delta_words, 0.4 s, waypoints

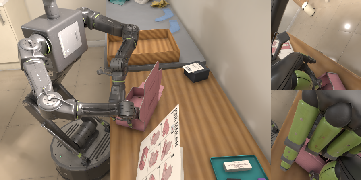R -42 830 769, 0 100 0, 28 0 96, 10, tips 15 34 123, 21 59 124, 4 58 123, -12 58 121, -27 60 109. L -103 759 797, 19 98 5, 29 -11 95, 23, tips 15 -39 124, 21 -103 125, 4 -50 125, -13 -51 122, -27 -53 109. Base. Camera 1639, -2 62 78, 100 3 0

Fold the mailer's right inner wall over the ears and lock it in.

R left 2 down 3 near 2 tipaway 0 close 10t500505499i500495498m500498499r500500500l500500500 L left 1 down 25 near 1 tipaway 0 close 7t500494498i500503501m500501500r500481500l500483500 B500500500
